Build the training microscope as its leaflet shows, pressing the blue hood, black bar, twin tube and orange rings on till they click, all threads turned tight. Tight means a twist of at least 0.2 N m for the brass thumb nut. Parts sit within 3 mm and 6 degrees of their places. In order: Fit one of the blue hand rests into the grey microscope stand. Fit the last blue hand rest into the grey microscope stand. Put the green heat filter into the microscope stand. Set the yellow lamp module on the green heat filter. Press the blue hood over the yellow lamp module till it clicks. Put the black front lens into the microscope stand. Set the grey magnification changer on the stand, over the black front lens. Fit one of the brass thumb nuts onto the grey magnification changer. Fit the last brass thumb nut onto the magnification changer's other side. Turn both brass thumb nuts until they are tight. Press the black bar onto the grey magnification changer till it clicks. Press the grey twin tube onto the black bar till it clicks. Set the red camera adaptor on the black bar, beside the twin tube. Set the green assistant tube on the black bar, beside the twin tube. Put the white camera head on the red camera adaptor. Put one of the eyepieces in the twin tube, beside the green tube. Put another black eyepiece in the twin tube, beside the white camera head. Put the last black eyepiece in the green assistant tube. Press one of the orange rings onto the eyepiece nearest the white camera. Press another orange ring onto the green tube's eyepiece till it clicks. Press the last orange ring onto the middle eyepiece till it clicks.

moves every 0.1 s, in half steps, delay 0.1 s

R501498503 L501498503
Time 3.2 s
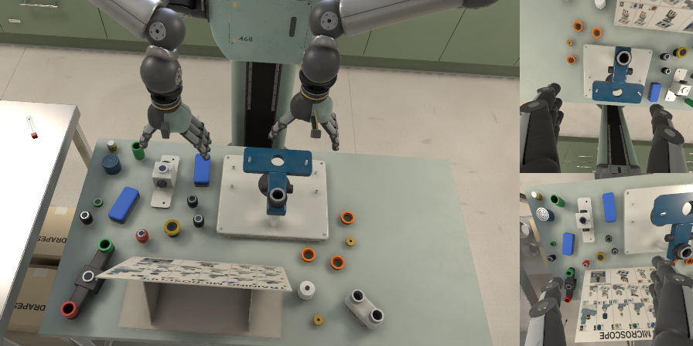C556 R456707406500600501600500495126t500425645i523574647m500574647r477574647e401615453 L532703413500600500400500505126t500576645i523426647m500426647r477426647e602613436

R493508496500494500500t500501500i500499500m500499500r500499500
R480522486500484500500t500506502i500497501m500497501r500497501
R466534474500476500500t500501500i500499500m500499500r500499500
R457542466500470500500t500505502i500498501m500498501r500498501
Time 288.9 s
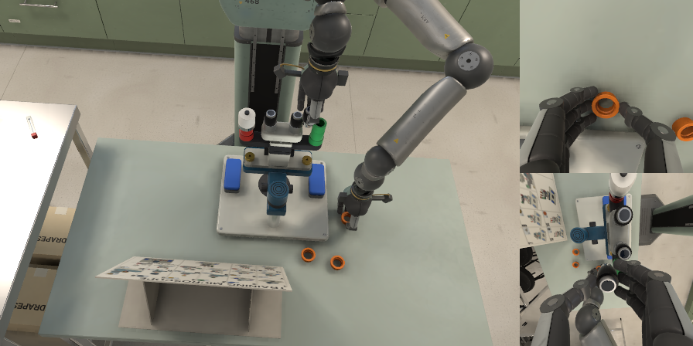C556 R539690423499600501505499600028t500478644i523519646m500524647r477518646e469599444 L576786401498600500496500400036t500526645i523479646m500473647r477479646e620664435

R538524541
R514540518
R502530505
R498512504
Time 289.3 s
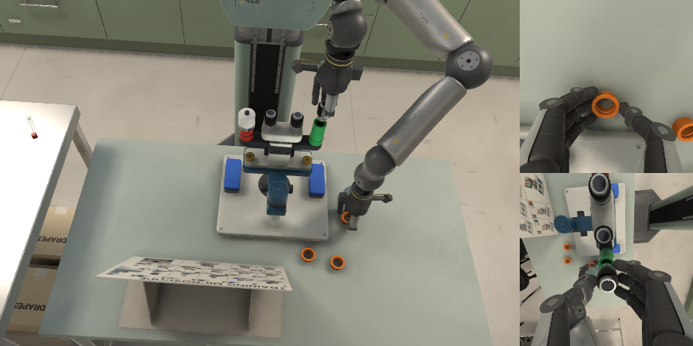C556 R544696428499600501505499600028t500478644i523519646m500524647r477518646e474603442 L576787401498600500496500400036t500526645i523479646m500473647r477479646e620664435

hold
hold
hold
hold
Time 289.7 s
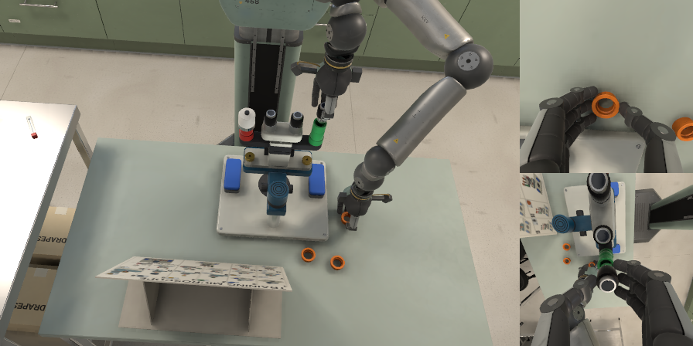C556 R544696428499600501505499600028t500478644i523519646m500524647r477518646e474603442 L576786401498600500496500400036t500526645i523479646m500473647r477479646e620664435

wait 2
R496500503
R495500502
hold
R496498503i500499500m500493498r500499500
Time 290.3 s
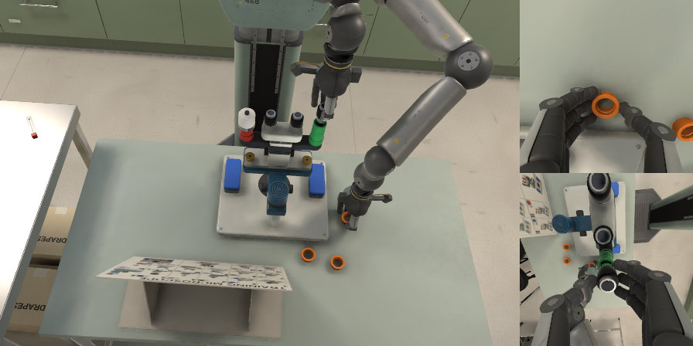C556 R544697428499600501505499600028t500478644i523519646m500524647r477518646e473603442 L576786401498600500496500400036t500526645i523479646m500473647r477479646e620664435

hold
hold
R497500501503500499500
R496502498504500500500
R496504498504500500500
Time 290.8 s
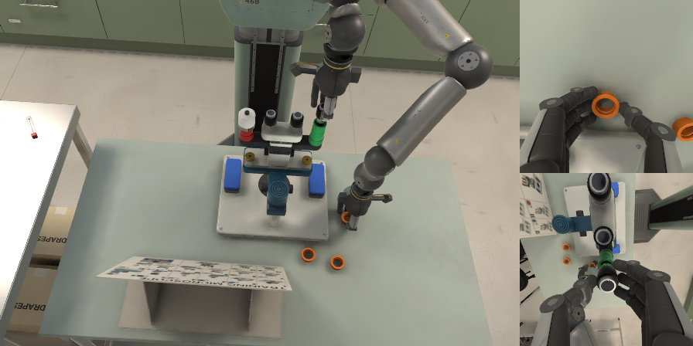C556 R544697428500600503505497600028t500478644i523518646m500523647r477517646e473604442 L576786401498600500496500400036t500526645i523479646m500473647r477479646e620664435

R497506501
R498508504
R498508504
R497508501
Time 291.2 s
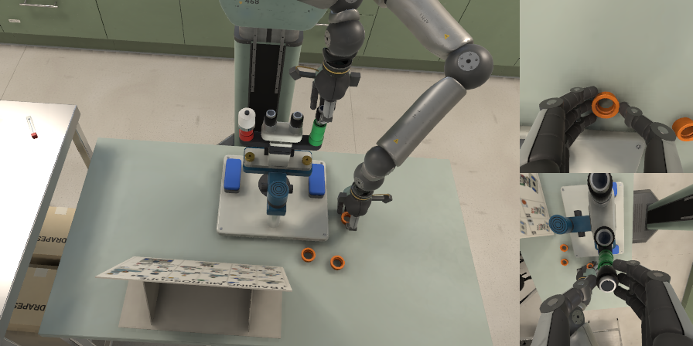C556 R544699427499600504505496600028t500478644i523518646m500523647r477517646e473605441 L576786401498600500496500400036t500526645i523479646m500473647r477479646e620664435

R497506501
R498504504
R498502504
hold
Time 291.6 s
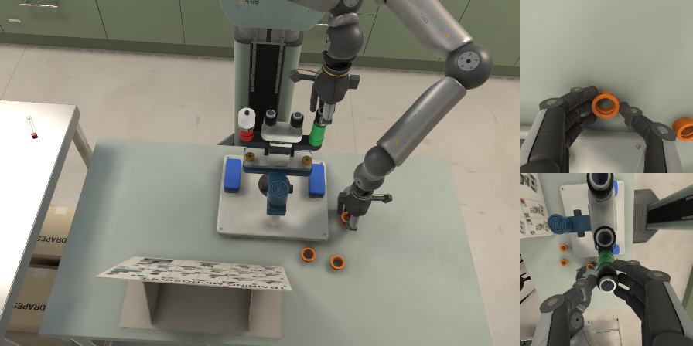C556 R544700427499600504505496600028t500478644i523518646m500523647r477517646e473606440 L576786401498600500496500400036t500526645i523479646m500473647r477479646e620664435

hold
R496510503
R496522503t500503500m500495499
R499516502t500501500m500498500
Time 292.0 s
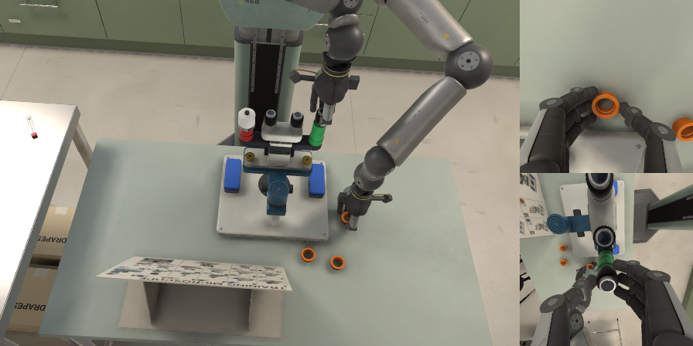C556 R544702427499600504505496600028t500478644i523518646m500523647r477517646e474607439 L576786401498600500496500400036t500526645i523479646m500473647r477479646e620664435

Rt500499500m500501500
Ri500501500r500501500
Rt500499500i500502500m500501500r500502500
Rt500499500m500501500
Rt500497500i500504500m500503500r500504500
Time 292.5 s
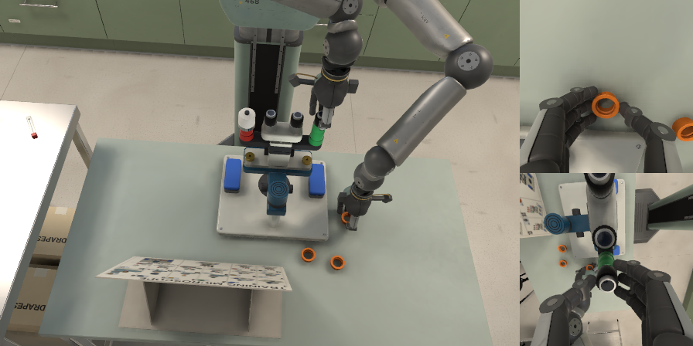C556 R544704427499600504505496600031t500476645i523519646m500525647r477519646e474608439 L576786401498600500496500400036t500526645i523479646m500473647r477479646e620664435

Rt500493500i500508501m500506500r500509501
Rt500492500i500510501m500506500r500511501
Rm500504499
Ri500505500m500501499r500505500
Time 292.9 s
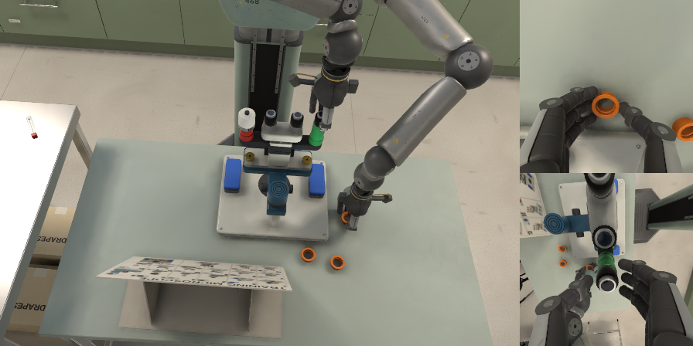C556 R544704427499600504505496600044t500469645i523528647m500531647r477529647e474608439 L576786401498600500496500400036t500526645i523479646m500473647r477479646e620664435

hold
R496496503
R496476503
R495456502
R486456497
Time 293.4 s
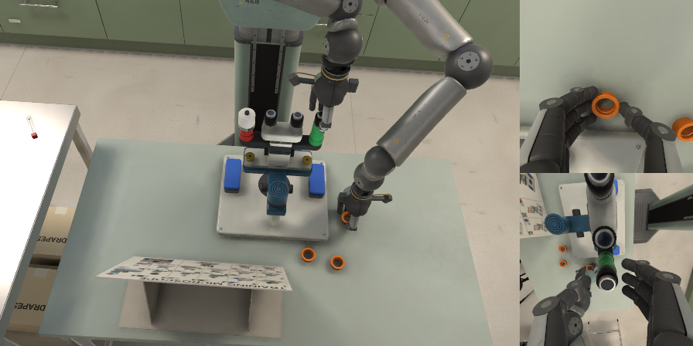C556 R544700427500600504505496600045t500468645i523531646m500531646r477531647e473605441 L576787401498600500496500400036t500526645i523479646m500473647r477479646e620664435

R470468488
R442480472498500499500e454484502
R417488460e436486500
R407494454
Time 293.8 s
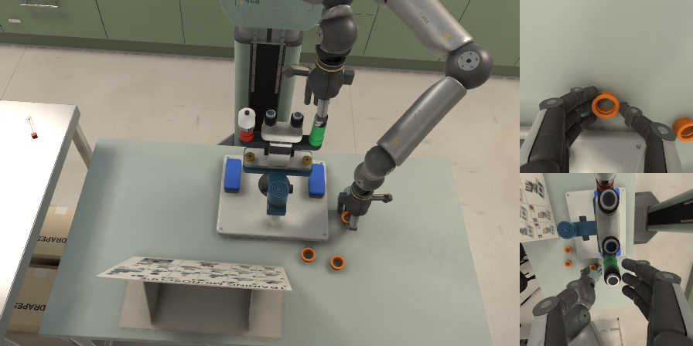C556 R535694423500600503505497600045t500468645i523531646m500531646r477531647e462601441 L576787401498600500496500400036t500526645i523479646m500473647r477479646e620664435

R403496453
R405498454497500501500
R405498454
R407500454
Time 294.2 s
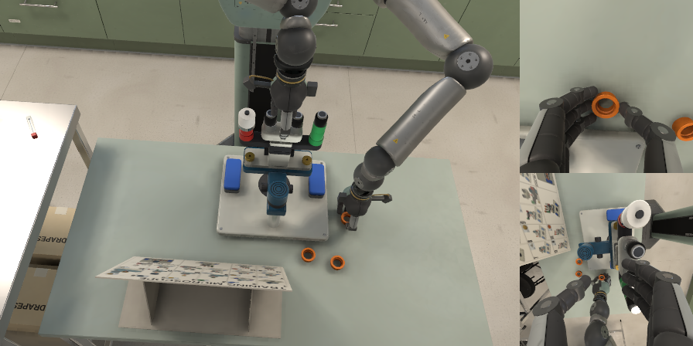C556 R514694412500600502505498600045t500468645i523531646m500531646r477531647e446601442 L576786401498600500496500400036t500526645i523479646m500473647r477479646e620664436

R405502454e446498509
R404502451
R404502451497500501500
R403502453
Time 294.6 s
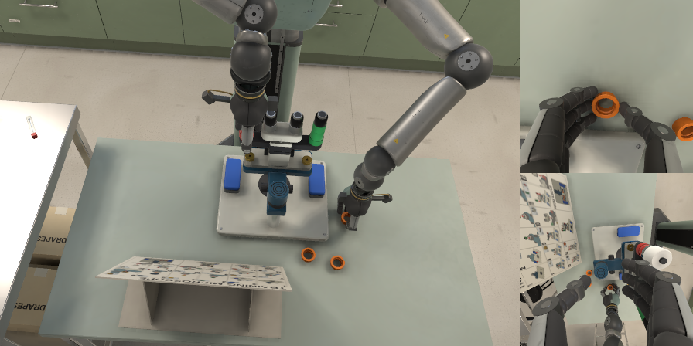C556 R493694401500600502505498600045t500468645i523531646m500531646r477531647e434601444 L576786401498600500496500400036t500526645i523479646m500473647r477479646e620664436

R405502454
R403502453
R407504454497500501500
R407504454e477506507
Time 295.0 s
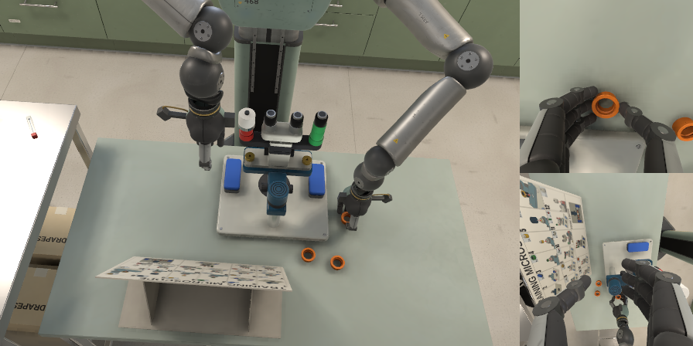C556 R472695390500600502505498600045t500468645i523531646m500531646r477531647e425603446 L576786401498600500496500400036t500526645i523479646m500473647r477479646e620664436

R407504454
R424502461
R446502474497500501500
R469500487
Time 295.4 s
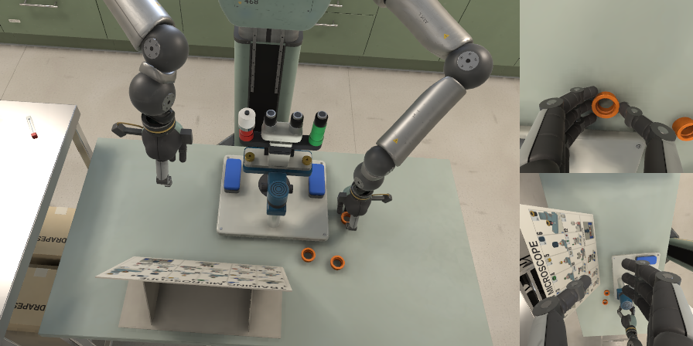C556 R454697381500600501505499600045t500468645i523531646m500531646r477531647e421605447 L575786401498600500496500400036t500526645i523479646m500473647r477479646e620664436

hold
hold
hold
hold
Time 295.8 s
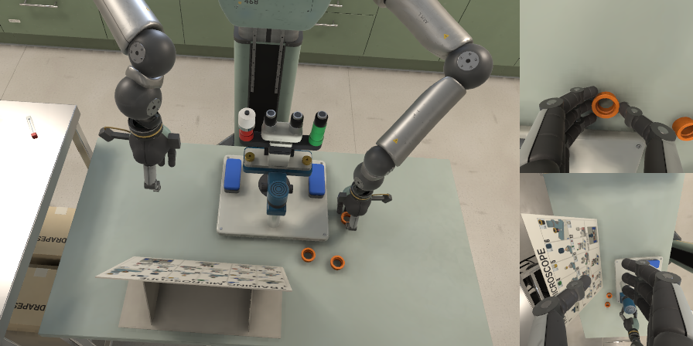C556 R451697380500600500505500600045t500468645i523531646m500531646r477531647e421605447 L575786401498600500496500400036t500526645i523479646m500473647r477479646e620664436

hold
R501500503
hold
R503498504
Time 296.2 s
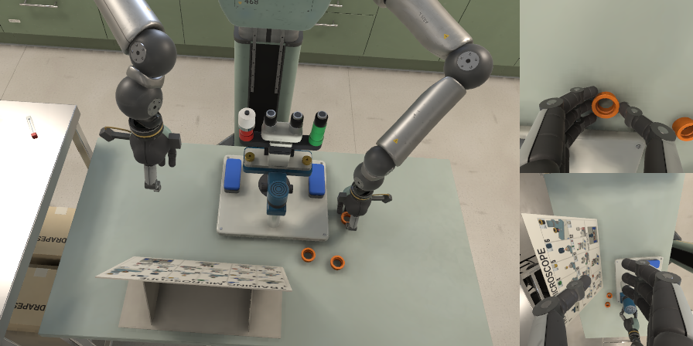C556 R452697380499600500505500600045t500468645i523531646m500531646r477531647e421605447 L575786401498600500496500400036t500526645i523479646m500473647r477479646e620664436

R501498503
hold
hold
L499468502
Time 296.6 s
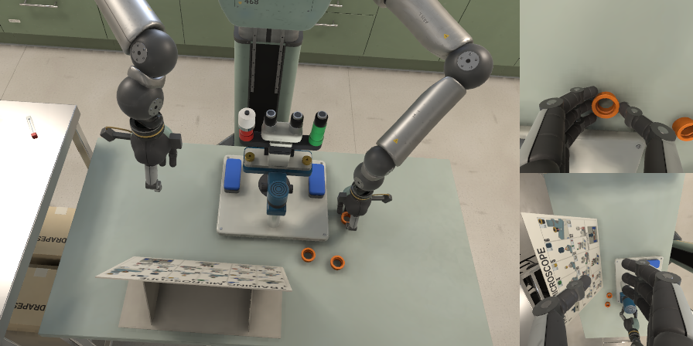C556 R452697380499600500505500600045t500468645i523531646m500531646r477531647e421605447 L575786401498600500496500400036t500526645i523479646m500473647r477479646e620664436

L497436501
L496414498
L493400496
Re505504494 L486394491e503440499
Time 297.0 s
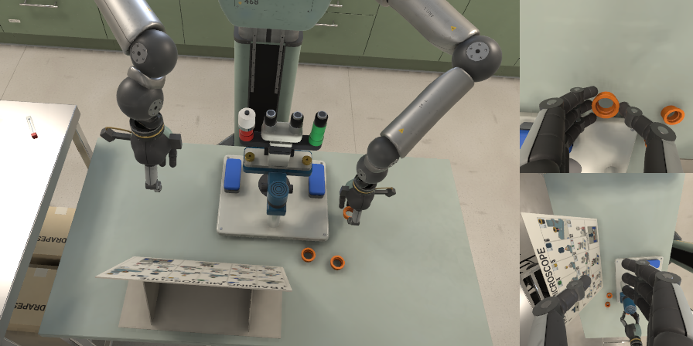C556 R452697380499600500505500600045t500468645i523531646m500531646r477531647e421605447 L575772400498600499496499400036t500526645i523479646m500473647r477479646e625655438

L479394488503500499500
L473398487
L467398486
L461404490
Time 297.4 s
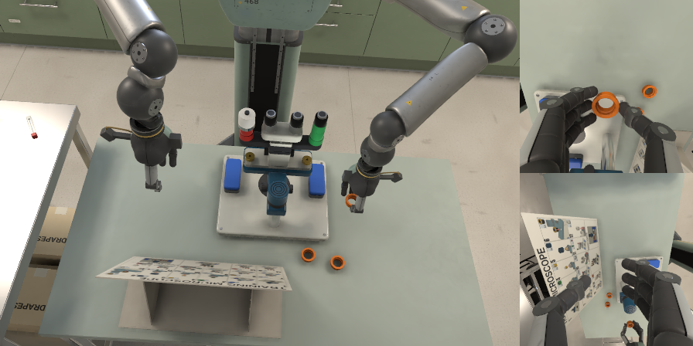C556 R452697380499600500505500600045t500468645i523531646m500531646r477531647e421605447 L570749398498600500496500400036t500526645i523479646m500473647r477479646e623643437

L453404491
L448406492e459440484
L444408497502500501500e451428487
L437412502e444424491
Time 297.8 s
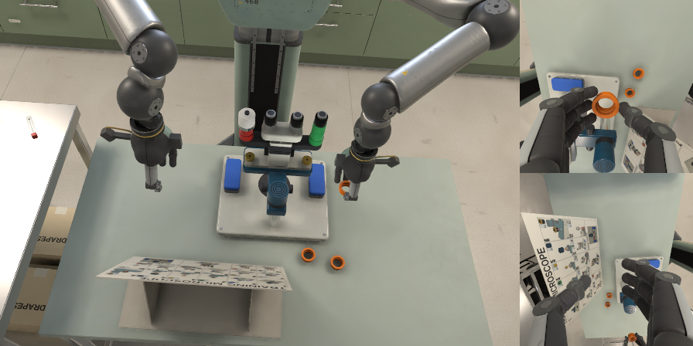C556 R452697380499600500505500600045t500468645i523531646m500531646r477531647e421605447 L560728396498600501496500400036t500526645i523479646m500473647r477479646e616630435

L433418510e445434493
L429420519e444440495
L427426527e442438501
L426432537e445444504
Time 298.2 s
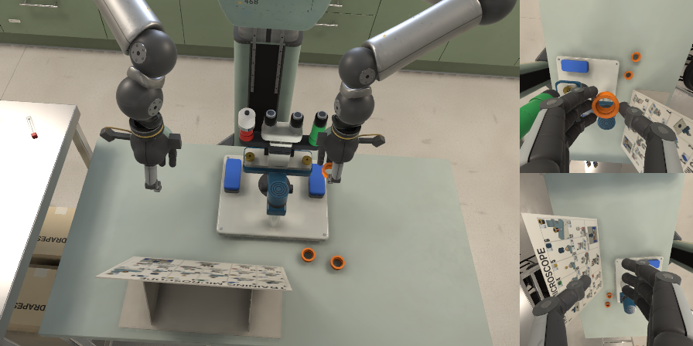C556 R452697380499600500505500600045t500468645i523531646m500531646r477531647e421605447 L545710399498600501496501400036t500526645i523479646m500473647r477479646e605615435

L424436546502500501500e447454503
L427442554e448450510
L428448561e449454513
L431456569e455468509
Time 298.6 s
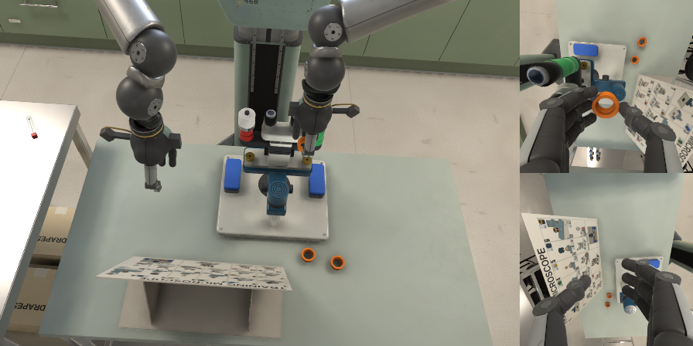C556 R452697380500600500505500600045t500468645i523531646m500531646r477531647e421605447 L528697409498600501496501400036t500526645i523479646m500473647r477479646e594603438

L437464574502500501500
L446472574
L454486567
L472508544
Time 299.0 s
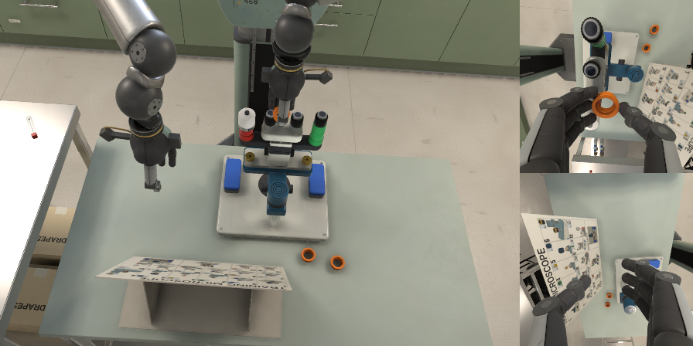C556 R452697380500600500505500600045t500468645i523531646m500531646r477531647e421605447 L515690425499600502496502400036t500526645i523479646m500473647r477479646e587600439

L489524522
L498520508
L501508503
hold
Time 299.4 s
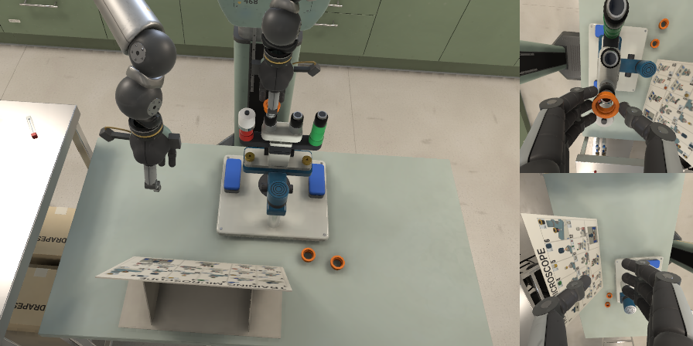C556 R452697379500600500505500600045t500468645i523531646m500531646r477531647e421605447 L512694429499600502496502400036t500526645i523479646m500473647r477479646e585602437

L503500504
hold
hold
hold
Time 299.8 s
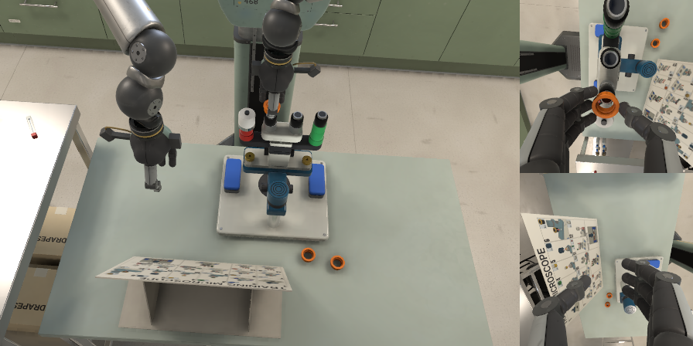C556 R452697380500600500505500600045t500468645i523531646m500531646r477531647e421605447 L512694429498600502495502400036t500526645i523479646m500473647r477479646e585602437

hold
hold
L504498502
hold
L503500504
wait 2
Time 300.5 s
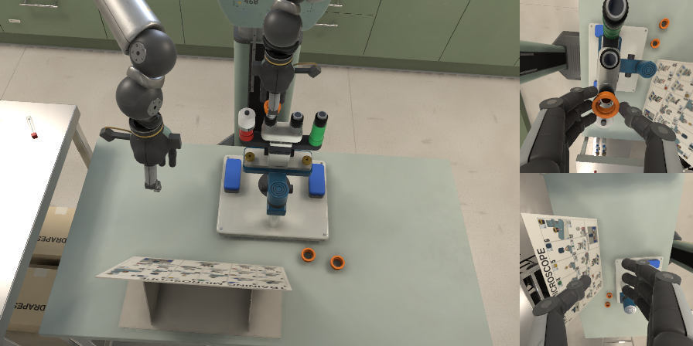C556 R452697380500600500505500600045t500468645i523531646m500531646r477531647e421605447 L513694429498600502495502400036t500526645i523479646m500473647r477479646e585602437

L501502503503500499500
L500506500
L500510500501500498500
L501510503
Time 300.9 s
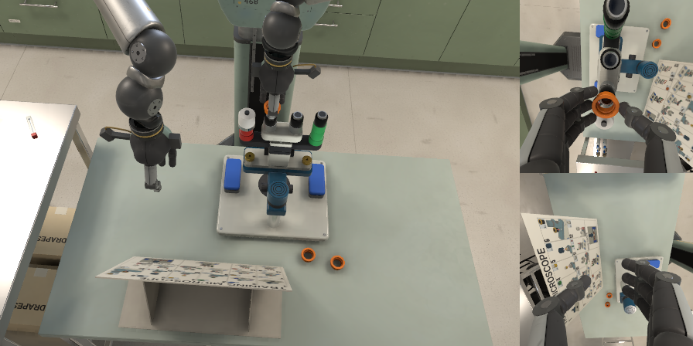C556 R452697380500600500505500600045t500468645i523531646m500531646r477531647e421605447 L513695429499600504495504400036t500526645i523479646m500473647r477479646e584603436

L503508504
L503506504
L501504503
L501504503
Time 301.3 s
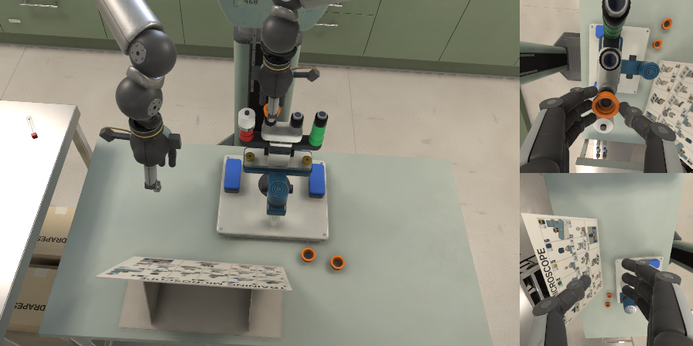C556 R452697380500600500505500600045t500468645i523531646m500531646r477531647e421605447 L513697429499600504496504400036t500526645i523479646m500473647r477479646e584604436

hold
L501502503
hold
hold
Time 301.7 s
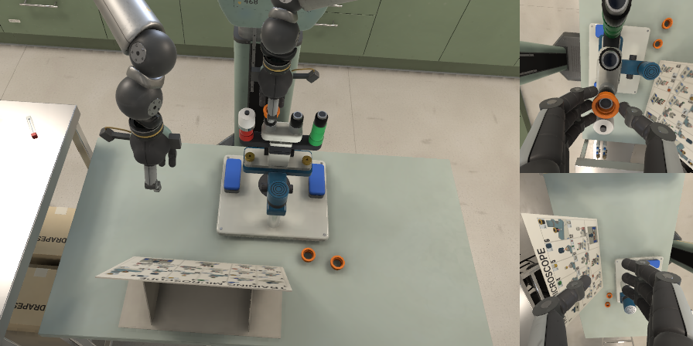C556 R452697380500600500505500600045t500468645i523531646m500531646r477531647e421605447 L512698429499600504496504400036t500526645i523479646m500473647r477479646e584604435

hold
Lt500498500m500504499
Lt500499500m500501500
Lt500501500i500499500m500499500r500499500
hold
Lt500501500i500498500m500499500r500498500
Lt500502500i500498500m500499500r500498500
Lt500506500i500494500m500495500r500494500
Lt500507500i500491501r500491501
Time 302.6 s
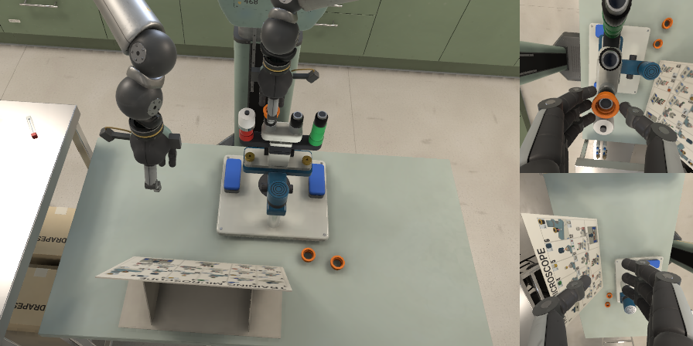C556 R452697380500600500505500600045t500468645i523531646m500531646r477531647e421605447 L512698429499600504496504400042t500530645i523476646m500470647r477476646e584604435

Lt500505500m500497500
Lt500502500m500500499r500495500
hold
Li500499500
L502494501i500499500
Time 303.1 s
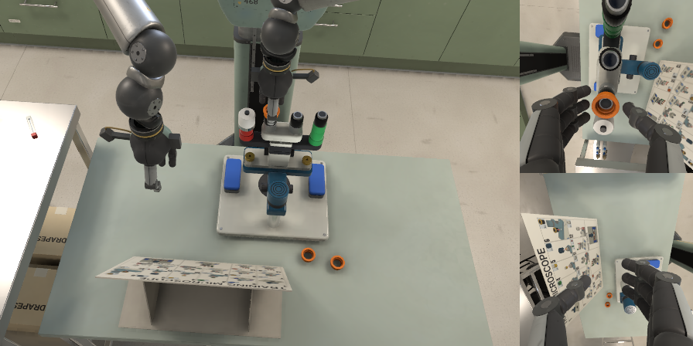C556 R452697380500600500505500600045t500468645i523531646m500531646r477531647e421605447 L512698429499600504496504400048t500534645i523469647m500468646r477468646e584604435

L502486501
L503480504497500501500
L501480507494500499500
L501484507494500499500
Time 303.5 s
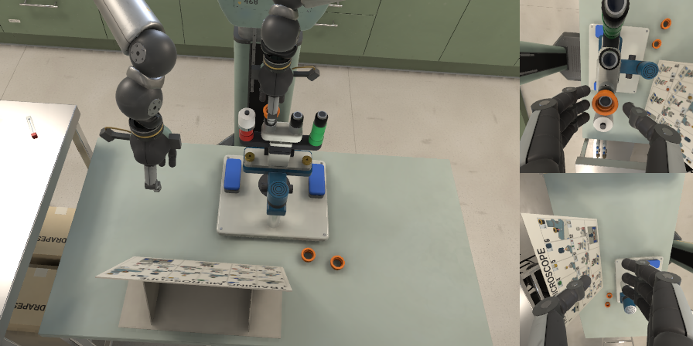C556 R452697380500600500505500600045t500468645i523531646m500531646r477531647e421605447 L513695429499600502496502400048t500534645i523468647m500468646r477468646e584602437

hold
L502496501
Lt500498500i500502500m500501500r500501500
Lt500495500i500505500m500505500r500505500
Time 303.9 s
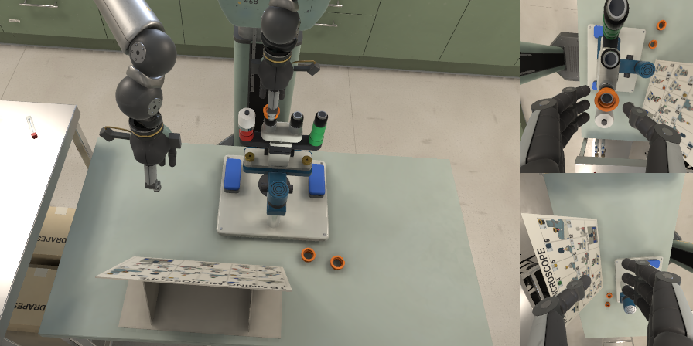C556 R452697380500600500505500600045t500468645i523531646m500531646r477531647e421605447 L512694429500600500495500400048t500534645i523468647m500468646r477468646e584601437

Lt500492500i500509500m500508500r500508500
Lt500489500i500511500m500511500r500511500
Lt500489500i500511500m500511500r500511500
Lt500497500i500502500m500501500r500501500
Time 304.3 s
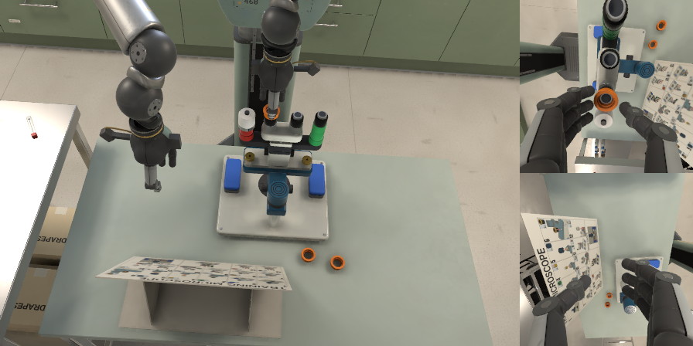C556 R452697380500600500505500600045t500468645i523531646m500531646r477531647e421605447 L513694429500600500496500400031t500525645i523478647m500477646r477477646e584601437

Lt500499500i500501500m500500501r500501500
Lt500498500i500502500m500502500r500502500
Li500502500m500501500r500501500
Lt500494498i500503499m500503499r500502499
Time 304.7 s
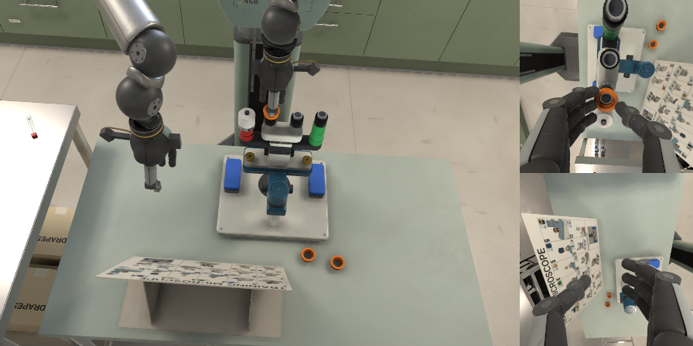C556 R452697380500600500505500600045t500468645i523531646m500531646r477531647e421605447 L513694429500600500496500400024t500521645i523481647m500480647r477480646e584601437

Lt500498500i500502500m500503500r500502500
Lt500498500i500502500m500501500r500501500
Lt500496499i500503499m500502499r500502500
Lt500500501i500499500m500501500
L501500503i500499500r500501500
L501506503t500502501e494498499
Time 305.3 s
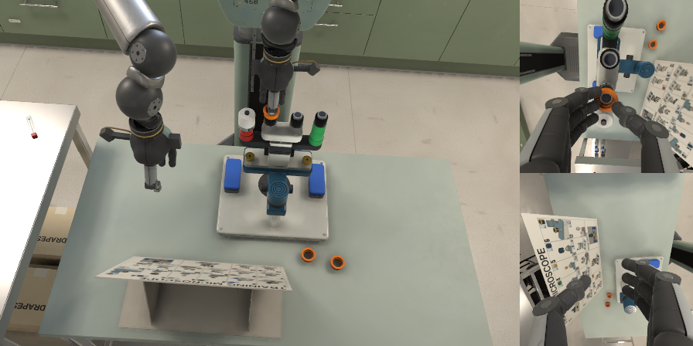C556 R452697380500600500505500600045t500468645i523531646m500531646r477531647e421605447 L513694429500600500496500400017t500517645i523484646m500482646r477483646e584601437

L501510503
L501512503
L503514504
L503518504m500500501
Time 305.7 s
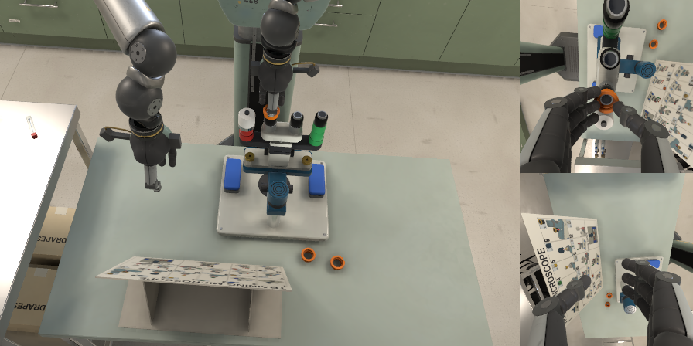C556 R452697380500600500505500600045t500468645i523531646m500531646r477531647e421605447 L512695429500600500495500400018t500519645i523483646m500483646r477483646e584601437

L502524501
hold
Lt500499500m500497502
Lt500496499i500501500m500499502r500501500
